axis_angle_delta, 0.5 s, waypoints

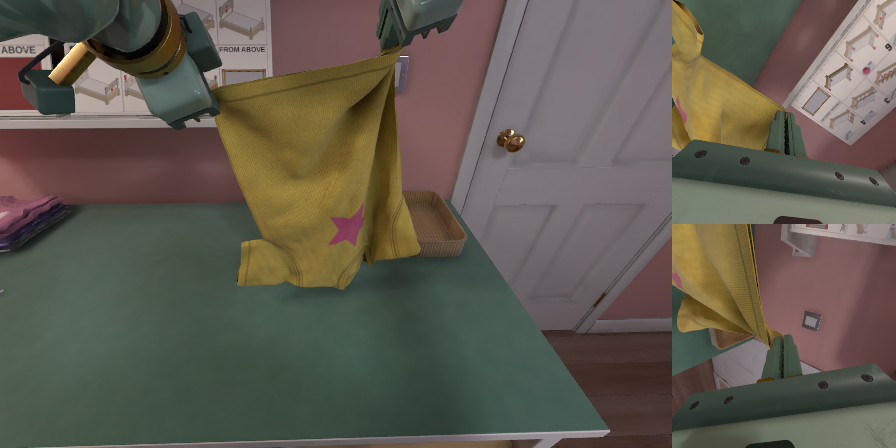R 591 -62 471, 84 1 -54, 51 35 79, 3. L 567 163 403, 84 7 -54, 48 38 79, 3. Base. Head 0 36. Camera 193 0 478, 81 0 -58, 0 -100 0

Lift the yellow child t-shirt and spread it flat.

right position: -0.2 0.7 -1.0; rotation: 0.87 -0.04 -0.50 16.2; gripper: 0.1
left position: 0.9 2.4 4.6; rotation: 0.80 0.00 -0.60 17.4; gripper: 0.2
base: 0.0 0.0 0.0
head: 0.0 0.1
